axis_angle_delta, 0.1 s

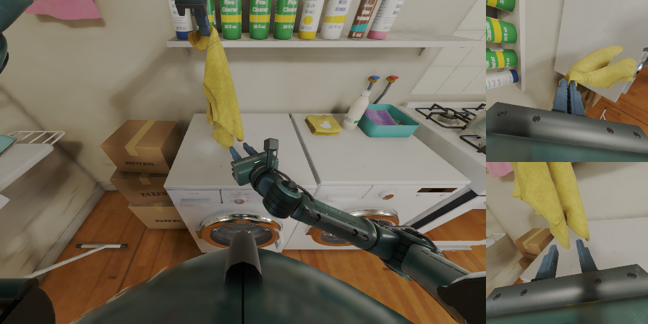R 478 10 1046, 90 43 -13, 43 -90 -1, 33. L 566 83 1317, 64 0 -77, -77 2 -64, 3. Base. Head 0 45. Camera 111 0 1358, 71 0 -71, 0 -100 0

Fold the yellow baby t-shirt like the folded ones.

right position: 0.8 -0.2 0.0; rotation: 0.09 -0.08 0.99 5.9; gripper: 3.6
left position: 0.0 0.0 0.0; rotation: -0.64 -0.25 0.73 0.1; gripper: 0.0
base: 0.0 0.0 0.0
